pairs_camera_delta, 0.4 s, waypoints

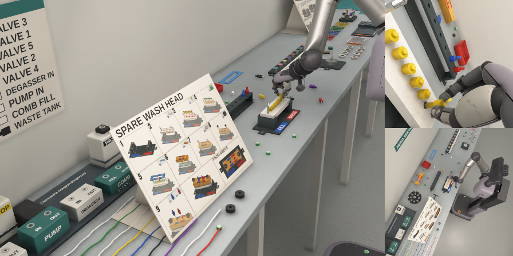R 320 -122 1583, 14 67 73, -86 -29 43, 2, tips 13 29 104, 13 51 105, 5 37 55, -9 35 48. Base. Camera 711, -5 -89 -45

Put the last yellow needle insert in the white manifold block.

position x=+0 y=+13 z=+6 grip=-2 thumb thumb_x=+0 thumb_y=+3 thumb_z=-1 index index_x=+1 index_y=-4 index_z=-1 middle middle_x=+0 middle_y=+0 middle_z=+0 ring ring_x=+0 ring_y=+0 ring_z=+0 | base forward=+0 left=+0 turn_left=+0.0
